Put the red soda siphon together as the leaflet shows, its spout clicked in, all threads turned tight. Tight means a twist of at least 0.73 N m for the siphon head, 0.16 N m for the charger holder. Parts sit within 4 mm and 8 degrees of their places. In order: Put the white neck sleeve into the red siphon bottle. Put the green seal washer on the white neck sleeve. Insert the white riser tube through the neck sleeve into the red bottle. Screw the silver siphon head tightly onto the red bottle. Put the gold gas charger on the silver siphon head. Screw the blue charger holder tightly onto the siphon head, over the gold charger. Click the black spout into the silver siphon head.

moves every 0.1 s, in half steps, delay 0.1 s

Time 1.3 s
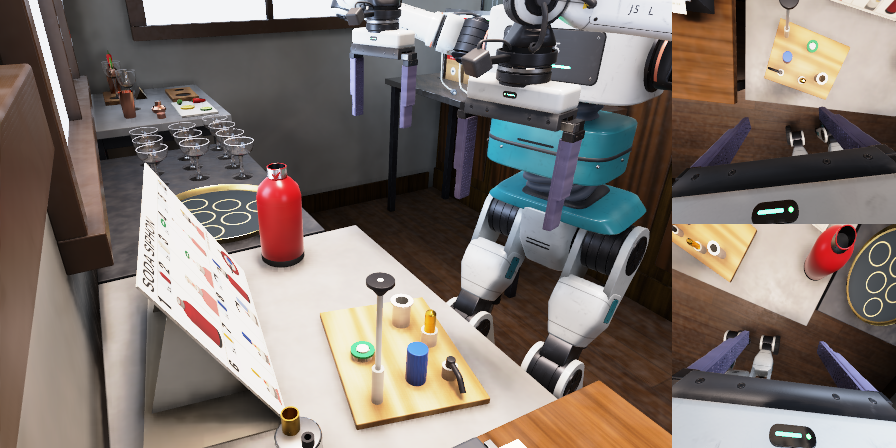C527 R521569502500600500436500576128e508514575 L556576404500600500435500576128e630518399

hold
B502500496
B508500486
B515500472
R497502500 L496502501 B522499459
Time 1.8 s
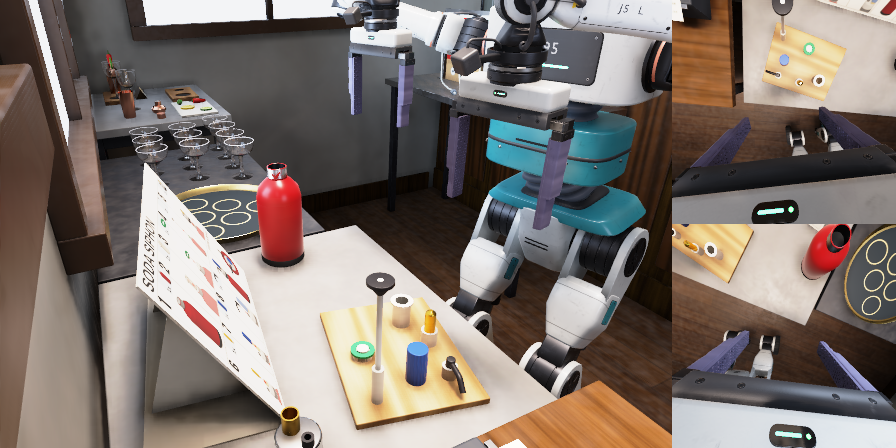C527 R518569505500600500439500579128e508514578 L548576405500600500439500579128e622518397

B528498448
B533498439
R499500501 L497500500 B536498433
R499500501 B538498429
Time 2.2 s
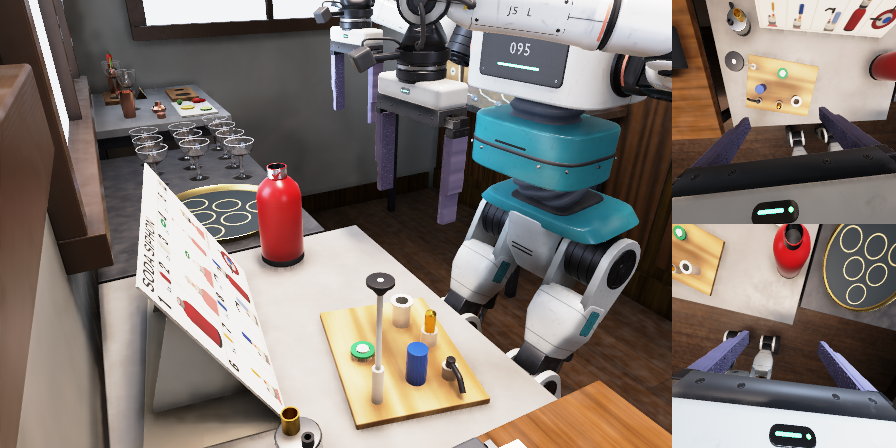C527 R505569517500600500454500589128e509514591 L516576414500600500454500589128e588518393

L499500501 B539498427
B538497429
B536497434
B532498441
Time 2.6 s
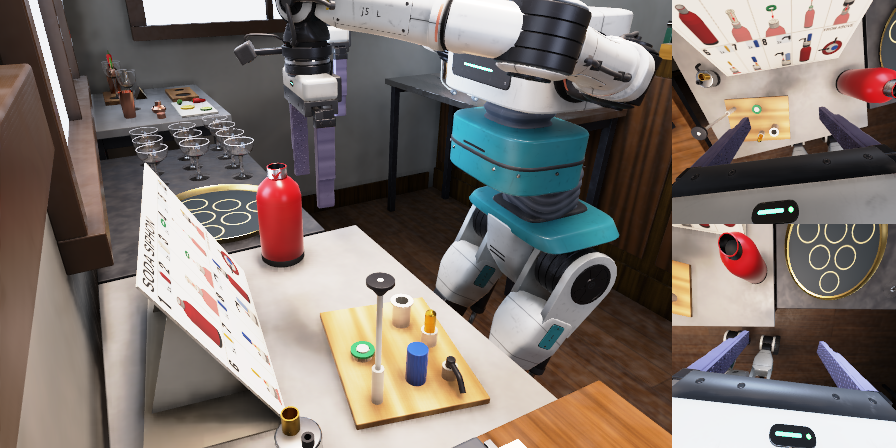C527 R492569535500600500475500597128e512514607 L481576432500600500474500597128e546518396

B526499450
B520499461
L503498497 B514500474
R501500499 B507500487
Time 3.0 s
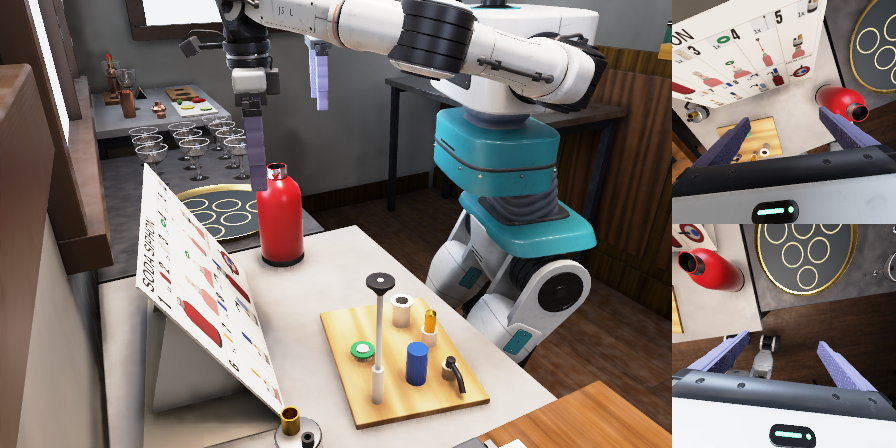C527 R487569547500600500487500599128e516514615 L463576445500600500487500599128e523518401

R502500496 L502500496
hold
hold
hold
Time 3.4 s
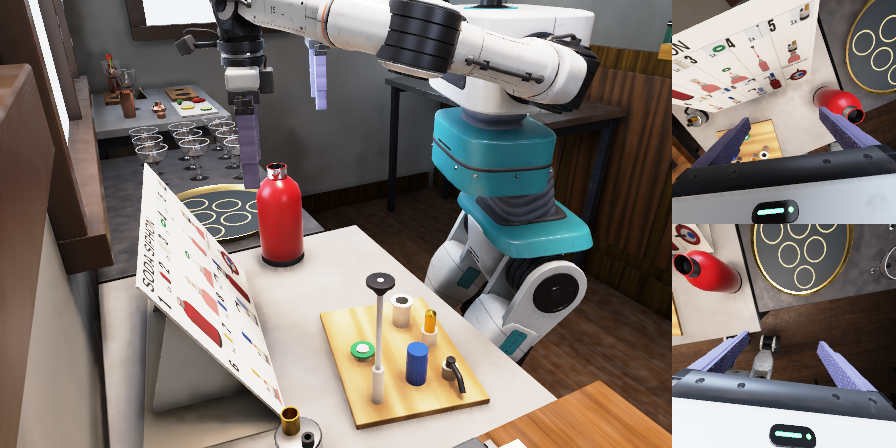C527 R487569547500600500488500599128e516514615 L463576445500600500487500599128e522518401

hold
R500494500e500494500 L500492500e500494500
R500478500e500478500 L500478500e500478500
R500462500e500464500 L500462500e500462500
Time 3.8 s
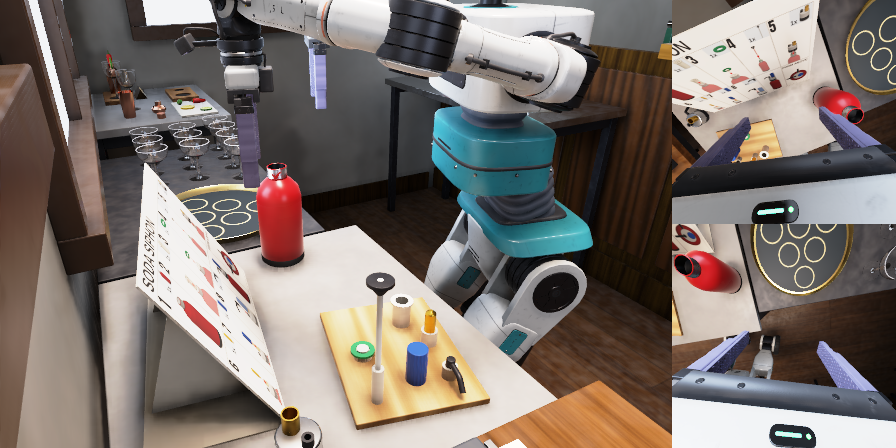C527 R487567547500600500488500599128e516512615 L462573445500600500487500599128e522516401

R500452500e500456500 L500454500e500456500
R500452500e500454500 L500452500e500456500
R500458500e500456500 L500458500e500456500
R500470500e501464501 L500470500e500462500
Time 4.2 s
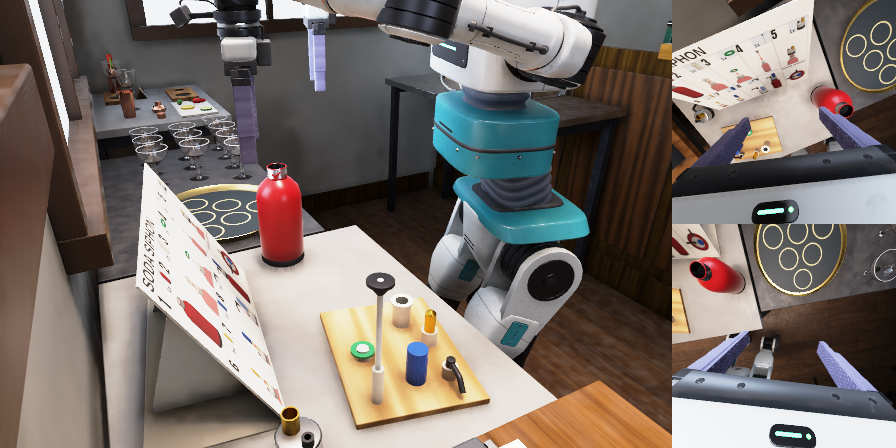C527 R487557547500600500488500599128e516502615 L462563445500600500487500599128e522506401

R500486500e501480501 L500486500
R500496500e500494500 L500496500
hold
hold
R496514487498492507500 L516510493500492500460
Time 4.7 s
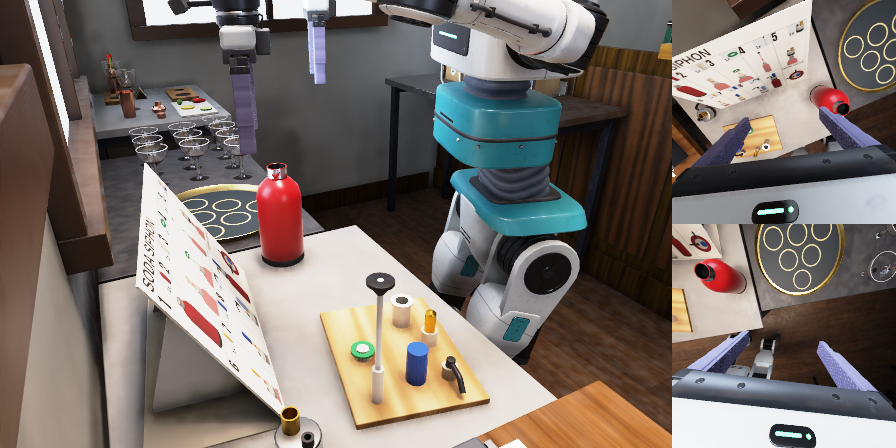C527 R487555547500600500488500599128e516500615 L462561445500600500487500599128e522503401

R491534470497484517500 L536524485500482500460
R489556450497478523500 L559540478500470500460
R485572437495476527500 L576552472500462500500
R482580432492474529500 L584556470501458499460
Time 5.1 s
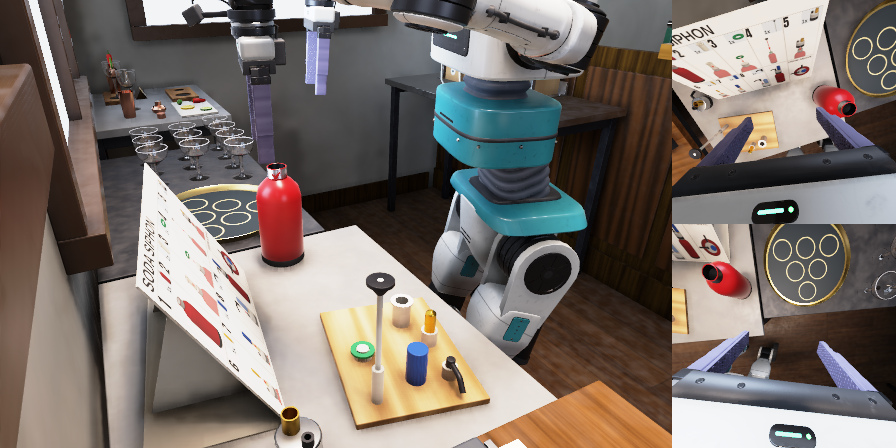C527 R485564539487599497475500597128e512503612 L472568442499600500470500595096e530507390

R481582430488470531500 L584556470501458499470
R484582430485466531500e481538488 L584558470500464497500
R484582430482466533500 L583560468500468497500
R484582430476462536500 L583558468500470500500
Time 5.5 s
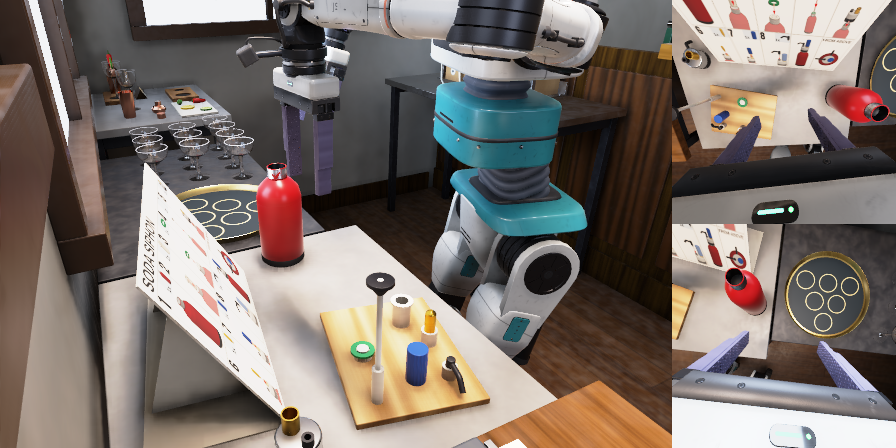C527 R481582523467593483453500588128e507512609 L491581435500600500444500583080e544513378

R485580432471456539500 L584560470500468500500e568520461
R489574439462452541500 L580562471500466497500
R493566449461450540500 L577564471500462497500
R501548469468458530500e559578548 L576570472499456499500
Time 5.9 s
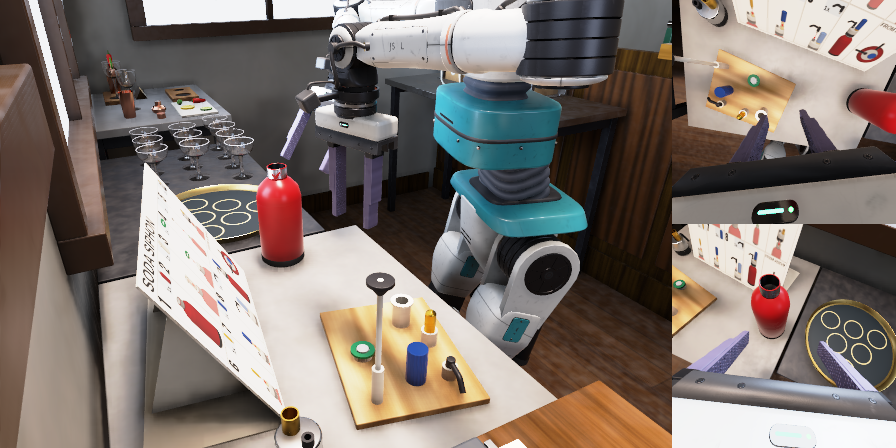C527 R479600508455573448426501567128e513532617 L509595429500600500424500565058e559519370

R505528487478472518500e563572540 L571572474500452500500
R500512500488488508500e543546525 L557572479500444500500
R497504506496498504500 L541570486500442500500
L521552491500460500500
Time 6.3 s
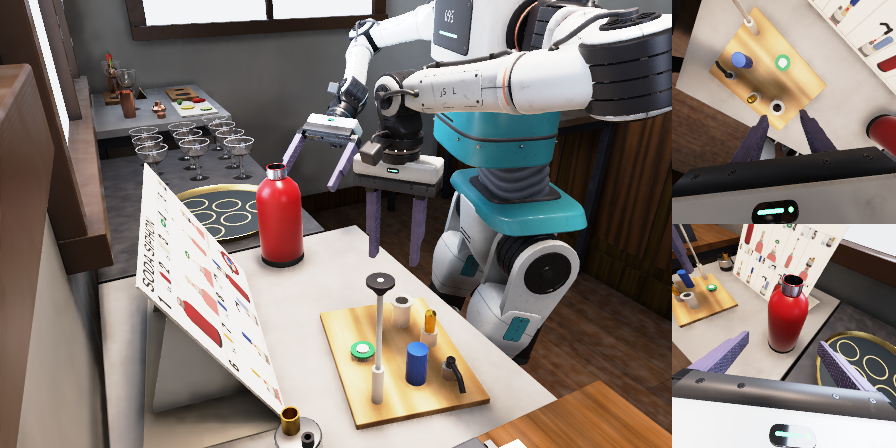C527 R479605506458559431415500553128e522542622 L523611424500600500405500531058e570525367

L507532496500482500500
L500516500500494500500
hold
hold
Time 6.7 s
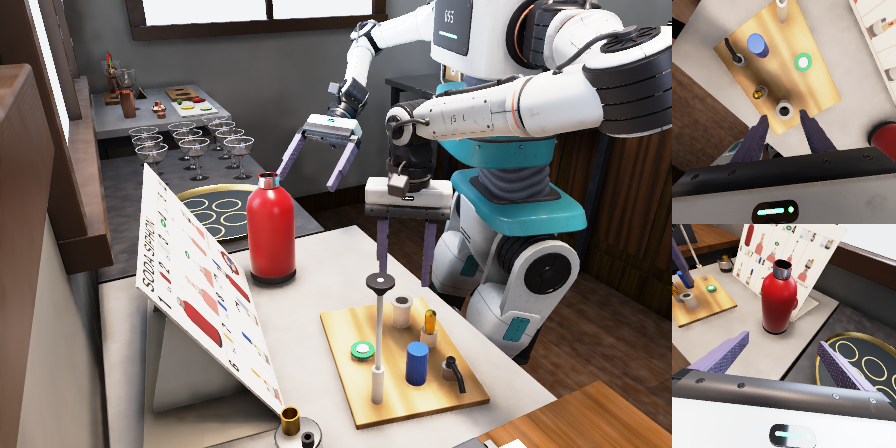C527 R479605506457559431415500553128e522542622 L525617423500600500402500517058e570526367

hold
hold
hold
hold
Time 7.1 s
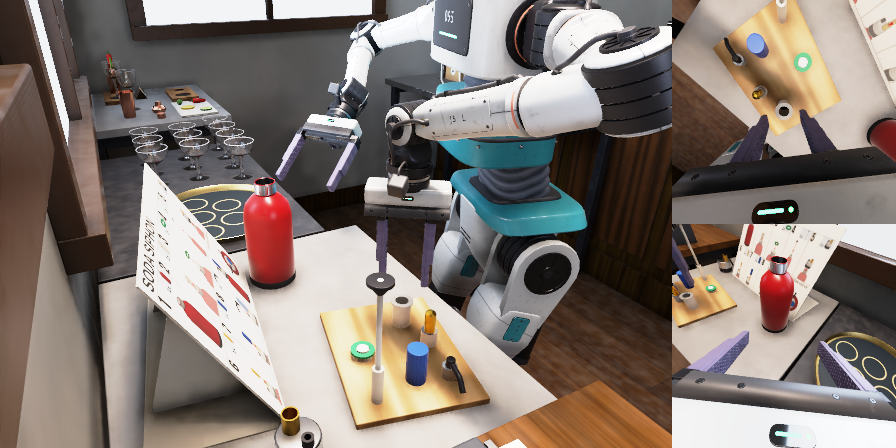C527 R479605506457559431415500553128e522542622 L525617423500600500402500517058e570526367

hold
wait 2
R498500486e493512490
R495500469e485528478
R490500446e474544461
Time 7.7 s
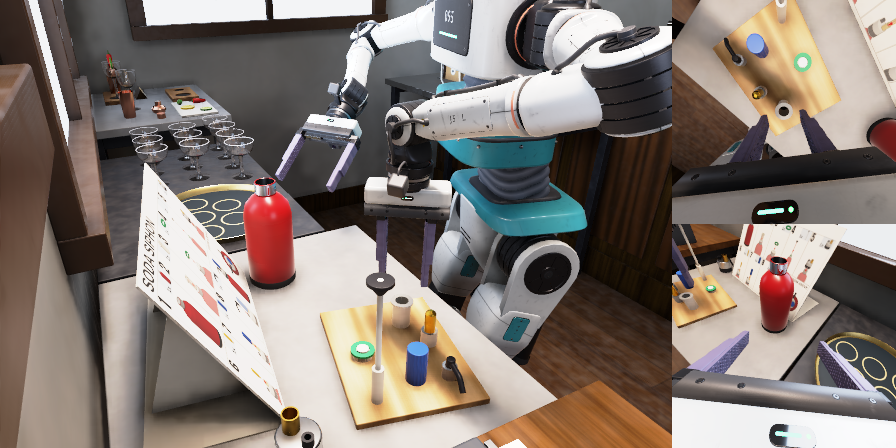C527 R479605504457559431415500553128e520545620 L525617423500600500402500518058e570526367

R486498427e461544444
R486498427
R488498437
R491498456
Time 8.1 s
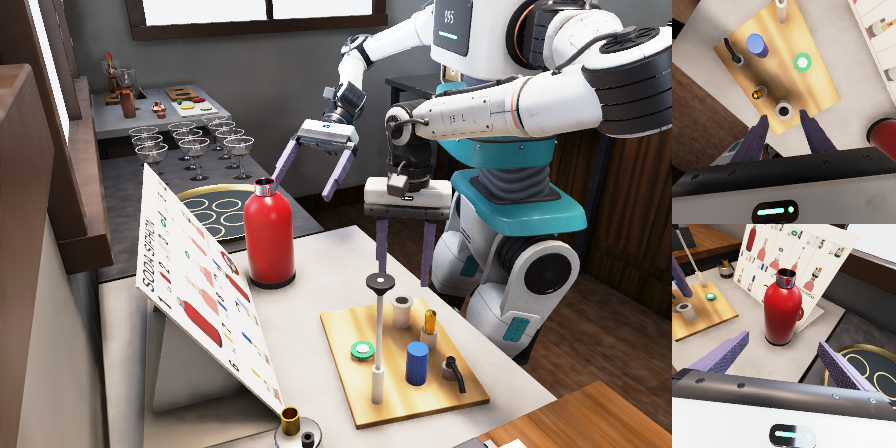C527 R476605489457559431415500553128e512552607 L525617423500600500402500518058e570526367

R495498474
R497498489
hold
hold
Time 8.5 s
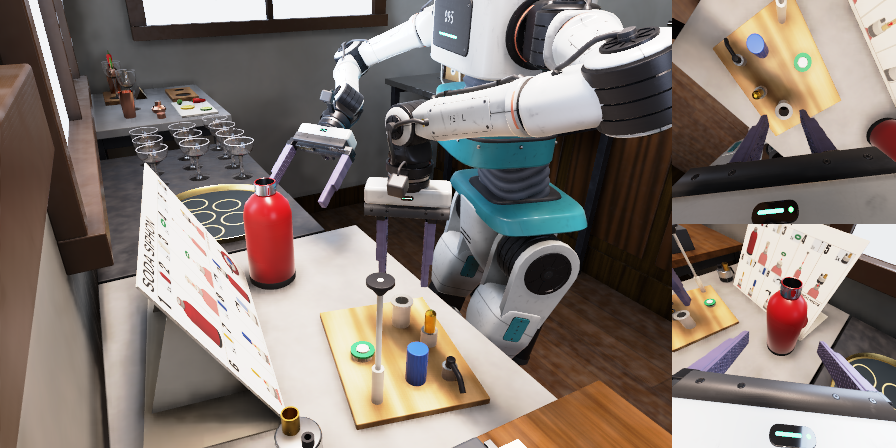C527 R475604484457559431415500553128e510553604 L525617423500600500402500518058e570526367

hold
R495510489 L500514500
R485522476 L500530500
R477532464 L500538500501500499500
R473536457 L499536499
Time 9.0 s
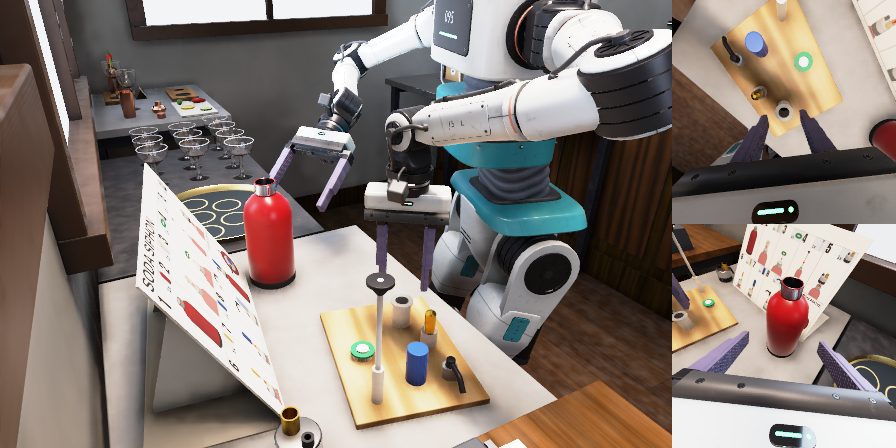C527 R473607480457559431415500553128e508556599 L525621423500600500402500518058e568527368

R470538454 L500528500
R470540454 L501520499
R472540455 L500510500
R473536457
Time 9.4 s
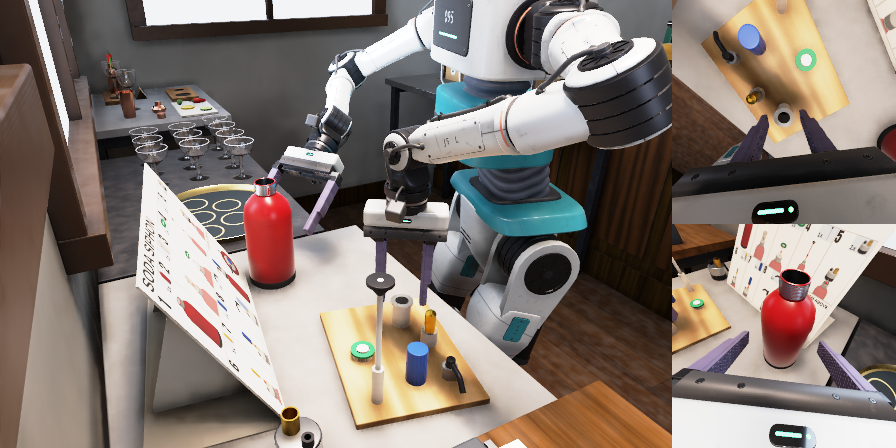C527 R467616470457559431415500553128e505561587 L525627423500600500402500518058e567529368

R477530464 L500500500
R482524473
R485520478
R489514483
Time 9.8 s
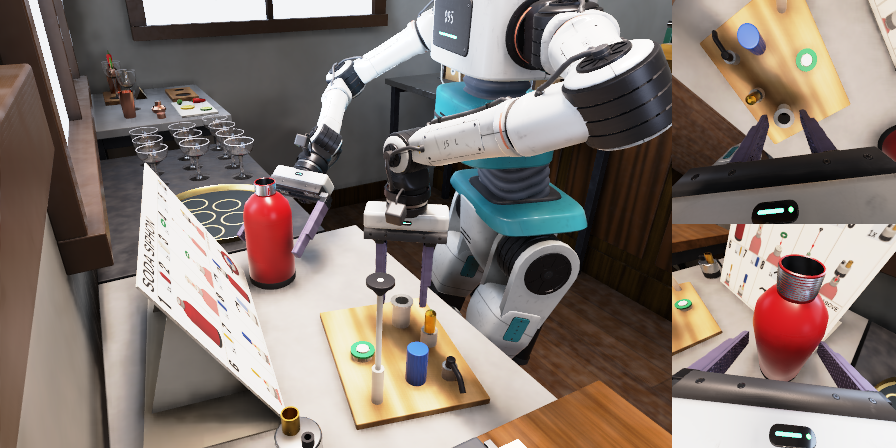C527 R462623462457559431415500553128e504564579 L525627423500600500402500518058e567529368

R495508491
hold
hold
hold
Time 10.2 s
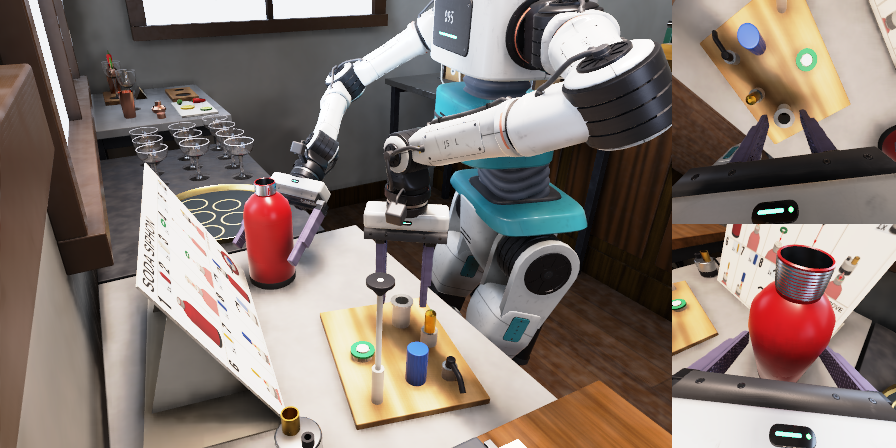C527 R461624460457559431415500553128e504564578 L525627423500600500402500518058e567529368

R500500500500500500460 L500500500500500500460
R500500500500500500460 L500500500500500500460
R500500500500500500460 L500500500500500500460
R500500500500500500460
R500498500500500500460 L500500500500500500460
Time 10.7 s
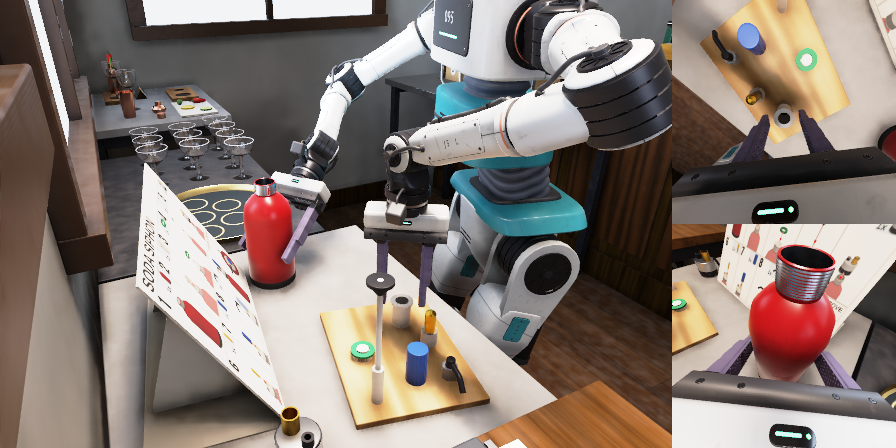C527 R461624460457559431415500553093e504564578 L525627423500600500402500518038e567529368

R500498500500500500490 L500500500500500500462
R500498500500500500490
R500498500500500500490
L499488501
L497468503
L484444509
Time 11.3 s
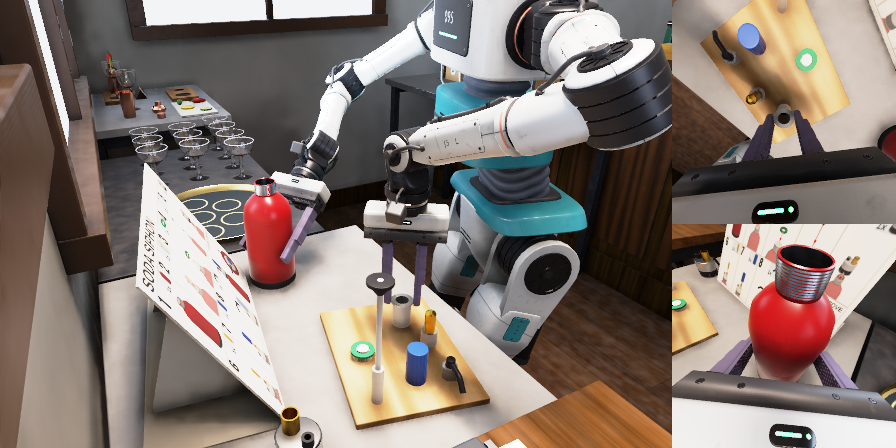C527 R461624460457559431415500553093e504564578 L525625423500600500402500518037e568528368

L467422523
L452414534e449472513
L442418541e434468521
L435426545e427470528
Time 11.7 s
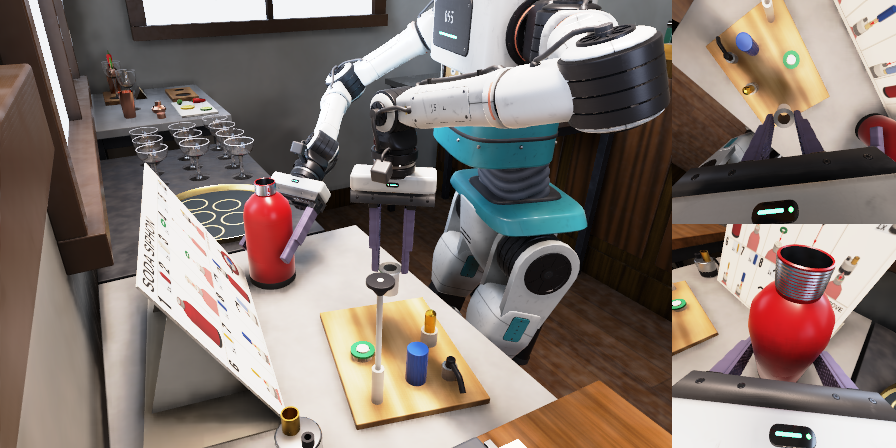C527 R461624460457559431415500553093e505564577 L517608428500600500402500518037e558522371

L432430548e427468533
L429432548e427468542
L428434549e429468548
L426436550
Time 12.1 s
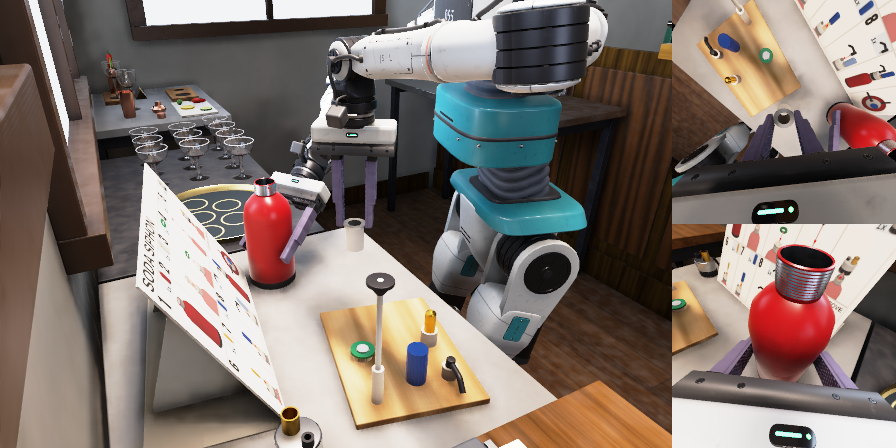C527 R461624460457559431415500553093e504564578 L501593439501600500402501518037e542515379

L425438552
L425440552
L425442552
L424444553
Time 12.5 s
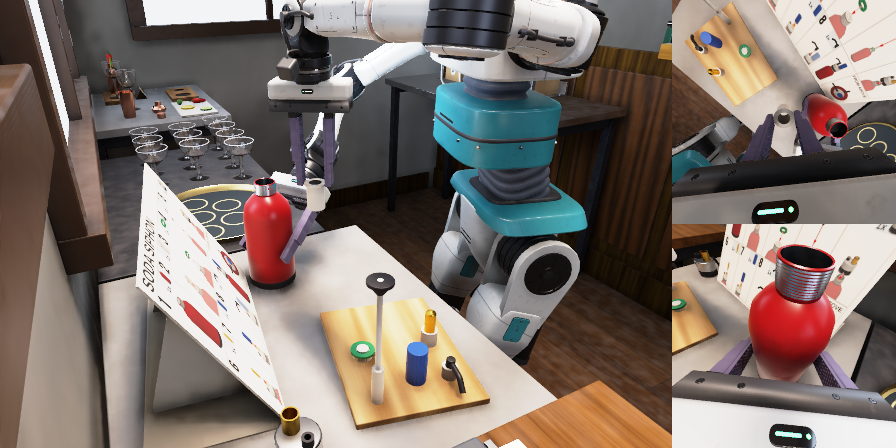C527 R461624460457559431415500553093e504564578 L484579450501600500402501518037e528509392

L422446554
L426454550
L437468544
L454488530
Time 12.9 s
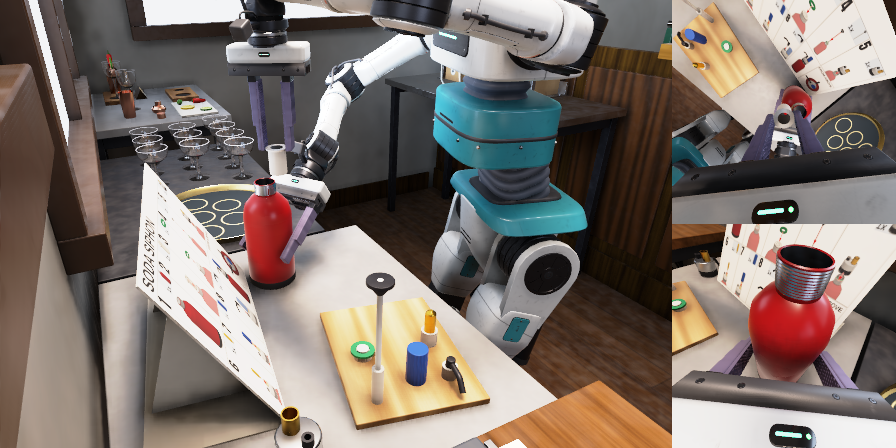C527 R461624460457559431415500553093e504564578 L468568461501600500402501518037e518506408

L476508515e488494525
L493516504499498501500e498500504
hold
hold
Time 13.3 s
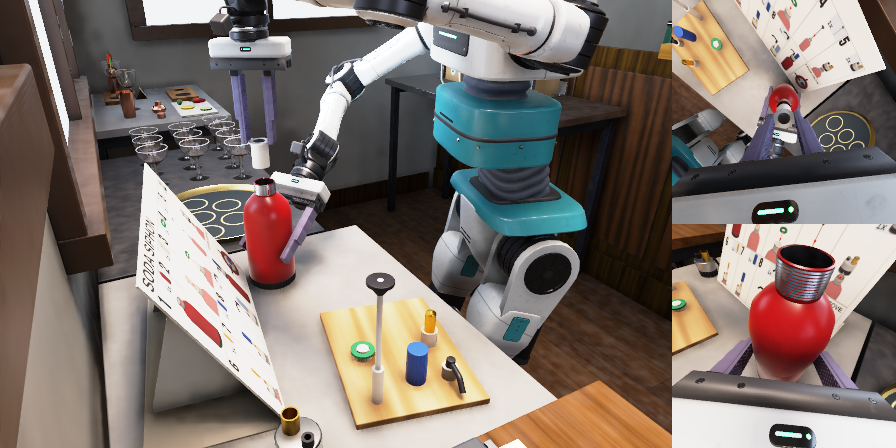C527 R461624460457559431415500553093e504564577 L463569465500600500401500517037e516506412

hold
L500500500
hold
hold
hold
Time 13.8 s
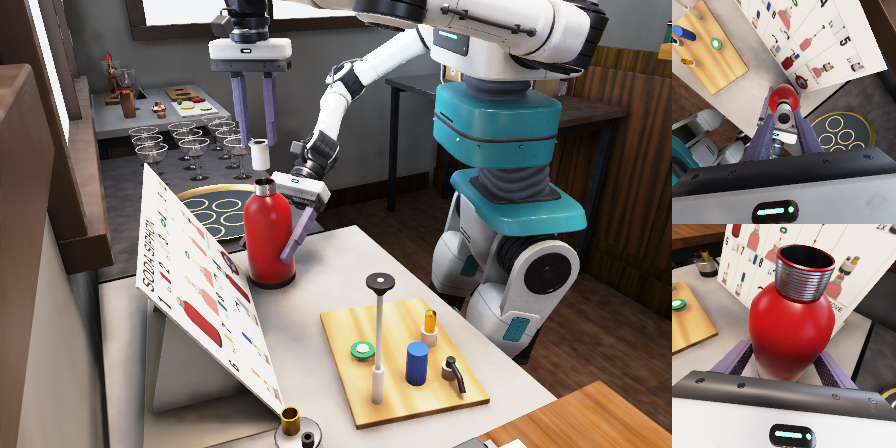C527 R461624460457559431415500553093e504564577 L463569464500600500401501517037e516506412

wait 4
L503504506491500503500
L505512511482500504500
L505518511477500505500
L501522507480500505500
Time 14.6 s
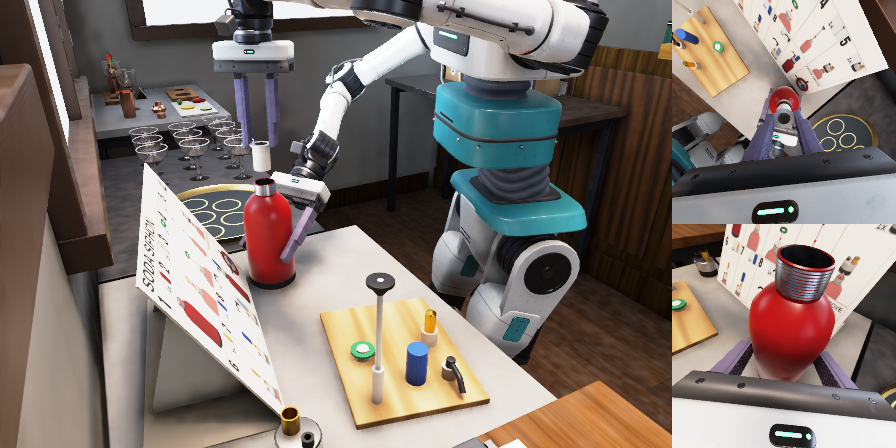C527 R461624460457559431415500553093e504564577 L464571466499600491401500517037e514505417

L500522503487500504500
L501520501
L501514501
L501508501
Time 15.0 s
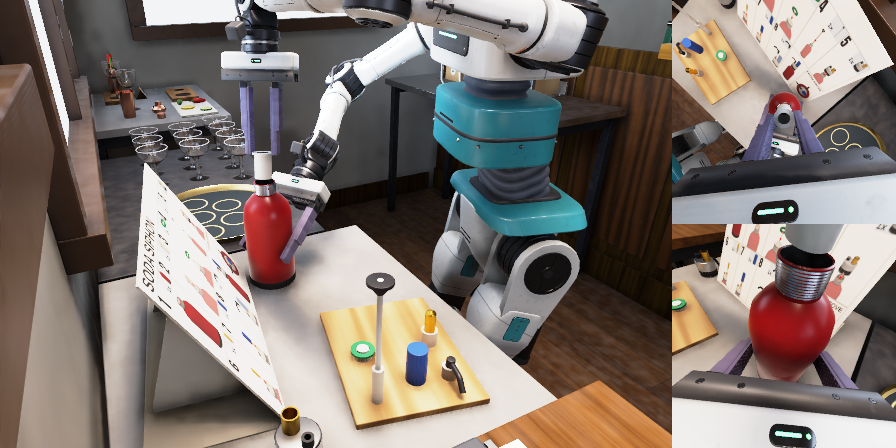C527 R461624460457559431415500553093e504564577 L464575467497598482401500517037e513506419

L501506504
L501506504501500499500
L500506500506500497500
L500504497511500497500
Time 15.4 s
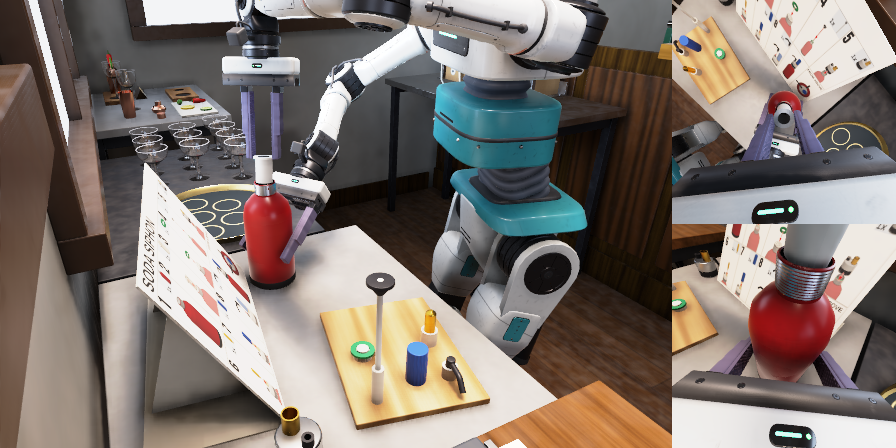C527 R461624460457559431415500553093e504564577 L464577467497599484401500517037e512507419

L499506493517500498500
L499508490520500498500
L499514493517500498500
L500518497511500497500
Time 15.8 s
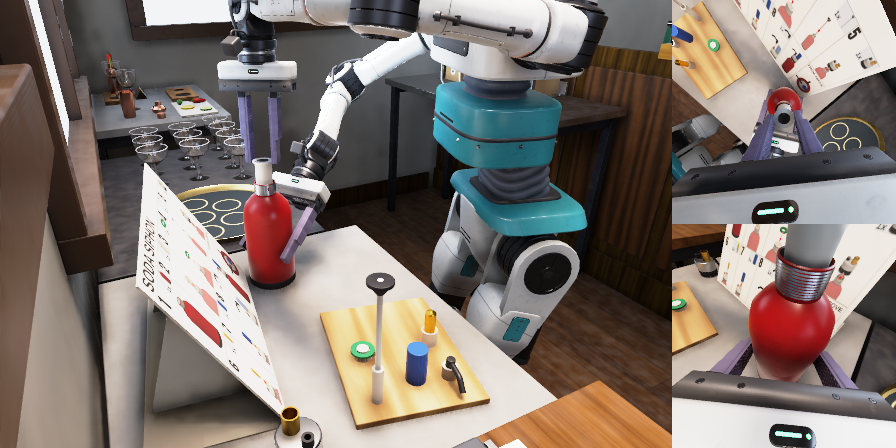C527 R461624460457559431415500553093e504564577 L464579466499600496401500517037e515510412

L501524499
L500526500e502508496
L500526500500500500500e499506501
L500522500e499506501
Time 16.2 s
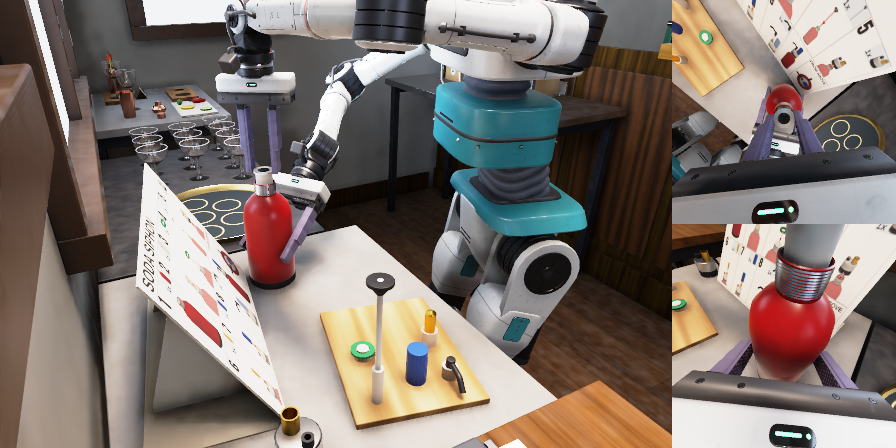C527 R461624460457559431415500553093e504564578 L464584465500600500401500517037e515513411

L500516500
L500510500
L500506500
hold
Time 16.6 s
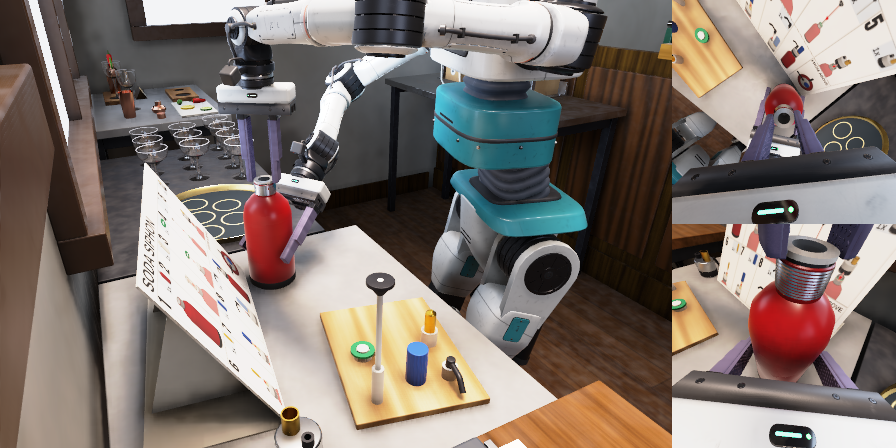C527 R461624460457559431415500553093e504564578 L464587465500600500401500517037e515514411

hold
L500500500500500500519
hold
hold
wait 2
